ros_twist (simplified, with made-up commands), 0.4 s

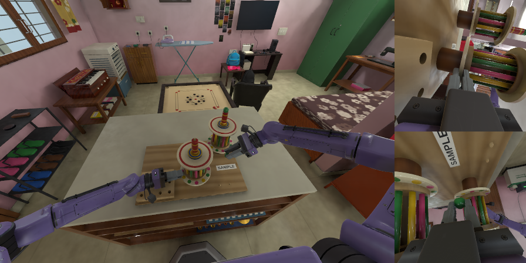R 480 -212 144, 7 76 -65, -100 8 -1, 22. L 443 26 80, 16 -98 -13, 2 -13 99, 9. Base. Camera 131 -11 660, 71 -10 -70, -14 -99 0

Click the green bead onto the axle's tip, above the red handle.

right_twist: {linear: {x: -0.014, y: 0.117, z: 0.212}, angular: {x: 0.00, y: 0.00, z: 0.00}}
right_gripper: {position: 0.000}
left_twist: {linear: {x: 0.000, y: 0.000, z: 0.000}, angular: {x: 0.00, y: 0.00, z: 0.00}}
left_gripper: {position: 0.006}
cmd_vel: {linear: {x: 0.000, y: 0.000}, angular: {z: 0.000}}
